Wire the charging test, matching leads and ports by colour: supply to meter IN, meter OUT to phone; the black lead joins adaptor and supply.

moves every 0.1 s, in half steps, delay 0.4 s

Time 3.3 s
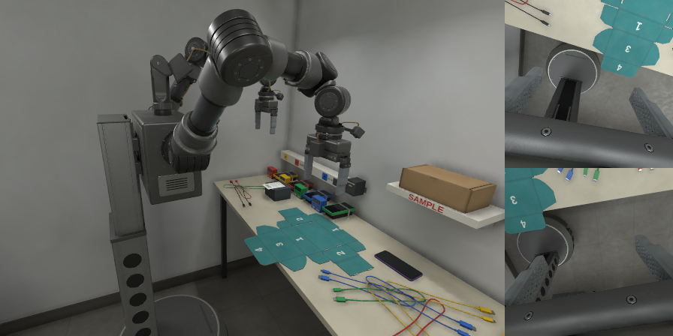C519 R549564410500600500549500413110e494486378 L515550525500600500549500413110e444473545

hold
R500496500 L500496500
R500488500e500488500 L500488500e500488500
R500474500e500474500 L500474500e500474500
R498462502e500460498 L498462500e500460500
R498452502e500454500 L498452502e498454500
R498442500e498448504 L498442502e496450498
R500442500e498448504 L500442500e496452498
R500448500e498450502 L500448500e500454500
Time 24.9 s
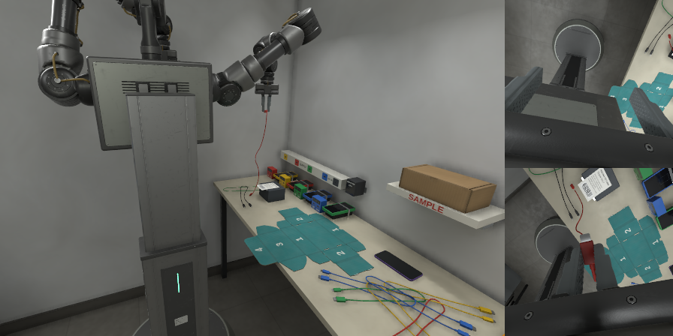C519 R517534577500600501600500508015e548449524 L408505532500600500590500543110e355418489

hold
hold
hold
hold
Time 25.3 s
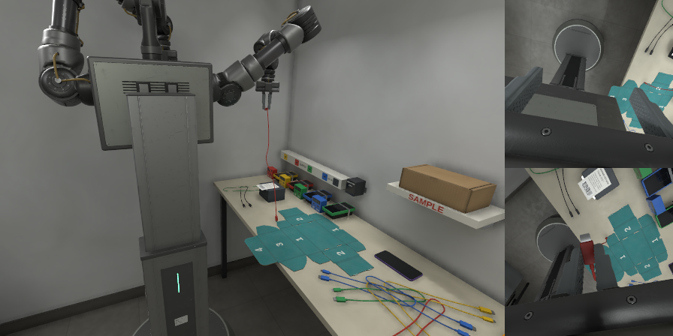C519 R518532577499600500600501508015e547448523 L408505533500600500590500543110e355418489

hold
hold
hold
hold
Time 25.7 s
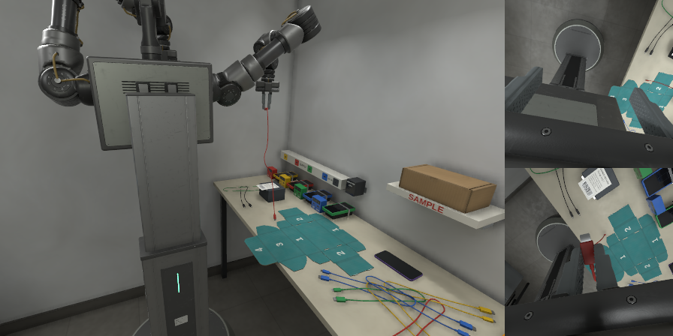C519 R517532577499600500600500508015e547448523 L408505533500600500590500543110e355418489

hold
hold
hold
hold
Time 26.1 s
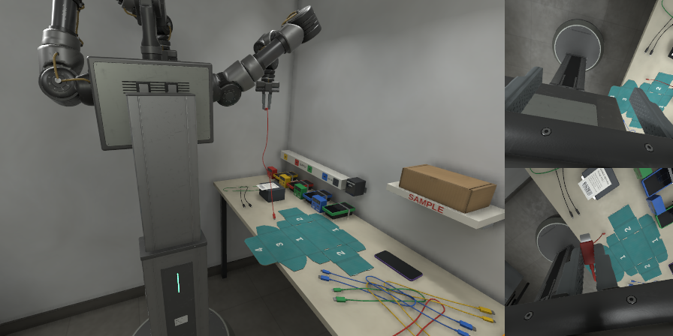C519 R518532577499600500600501508015e547448523 L408505533500600500590500543110e355418489

hold
hold
hold
B506500500
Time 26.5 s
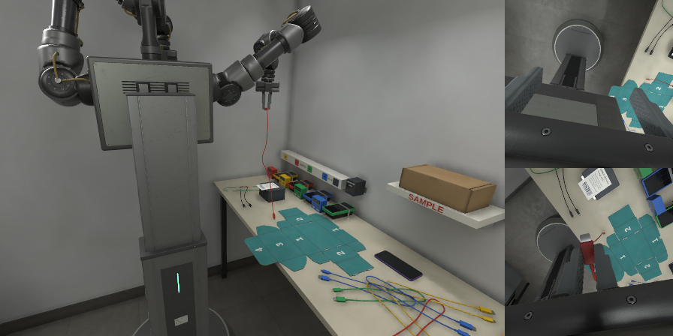C519 R518532577499600500600501508015e547448523 L408505533500600500590500543110e355418489

B518500499
B532500499
B544500499
B553500499
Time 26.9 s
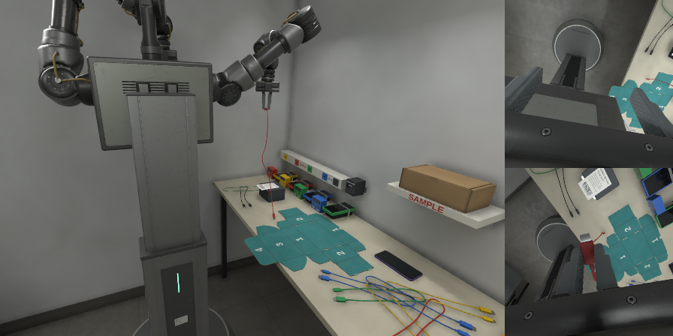C519 R517532577499600500600501508015e547448523 L408505533500600500590500543110e355418489

B560500499
B564500498
B565500498
B563500498
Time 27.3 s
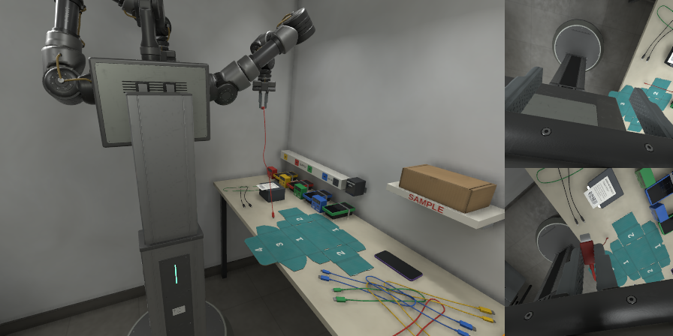C519 R512532589499600501600501508015e542448533 L403505545500600500591500542110e350418499

B558500498
B551500498
B541500499
B529500499
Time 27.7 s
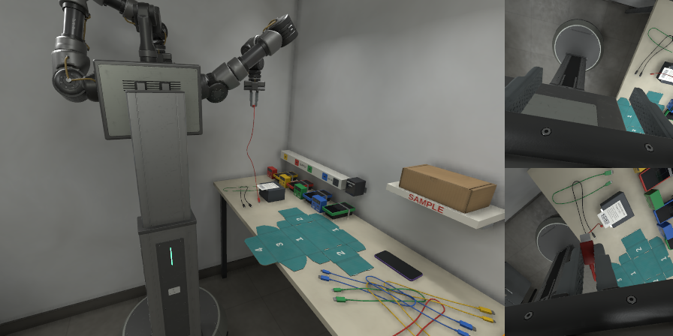C519 R501532614499600500600500507015e531448557 L391505571500600500591500542110e339418524

B516500500
hold
hold
R503498492
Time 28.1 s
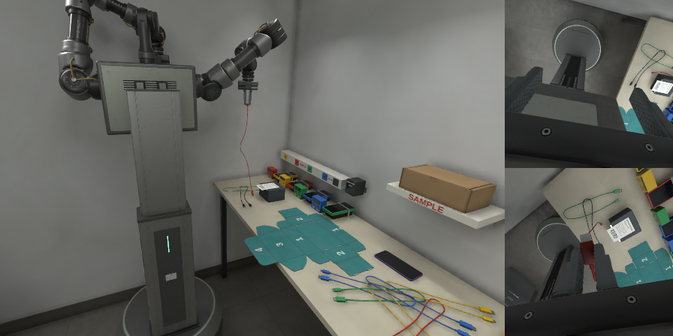C519 R492532633500600500600500507015e522448576 L382505590500600499591500542110e330418544

hold
hold
hold
hold
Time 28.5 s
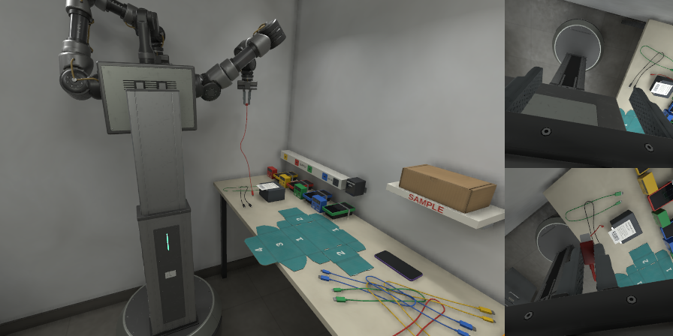C519 R492532634499600500600501507015e521448580 L382505590500600500591500542110e328418548

hold
hold
hold
hold
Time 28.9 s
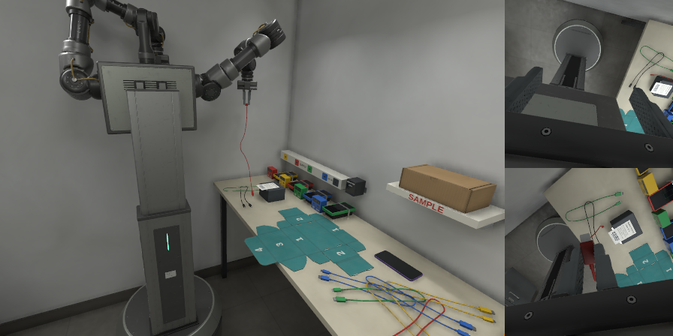C519 R492532635500600500600500507015e521448579 L381505592500600500591500542110e328418548

hold
hold
R490500517
R484504536
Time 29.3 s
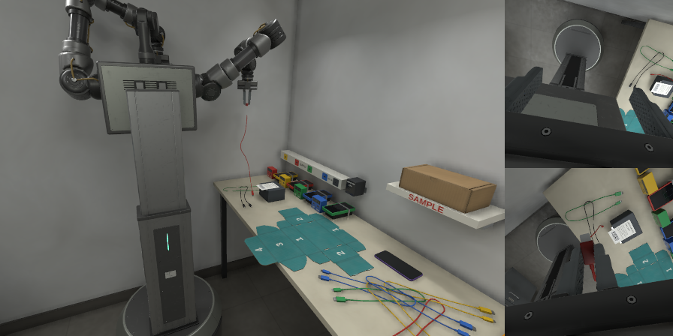C519 R492532634499600501600501507015e521448579 L382505591500600500591500542110e328418548

R481526558502502500500
R486554571504504498500
R503592565508508499500
R523620551510512499500
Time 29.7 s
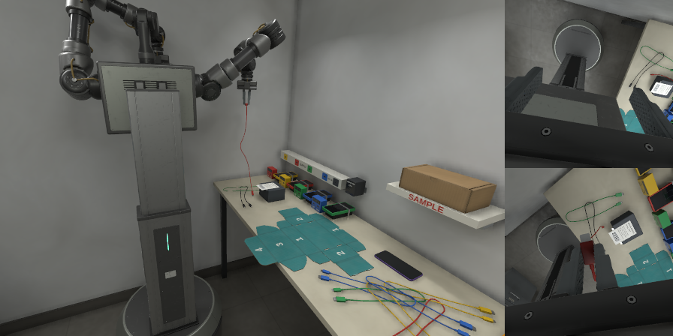C519 R491532636499600500600501507015e521448581 L382505591500600500591500542110e328418548

R534638536512514501500
R539640530514516500500
R537642530514516500500
R537640532514518498500
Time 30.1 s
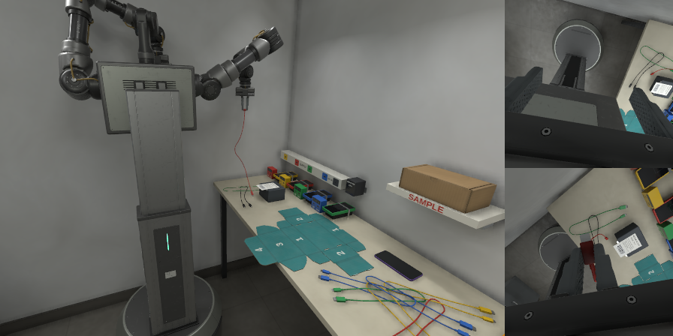C519 R489545648500600503600500503015e520453595 L381505591500600500591500542110e328418547

R534642534515524496500
R536642534515534496500
R539642532513546495500
R543640533513554495500
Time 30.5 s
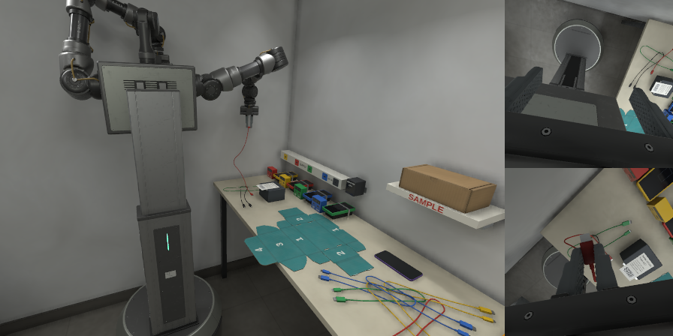C519 R497572655500599511600501493015e529472603 L382505591500600500591500542110e328418548

R541642531513558493500
R541642531513558493500
R541642531511560491500
R543640529511560491500
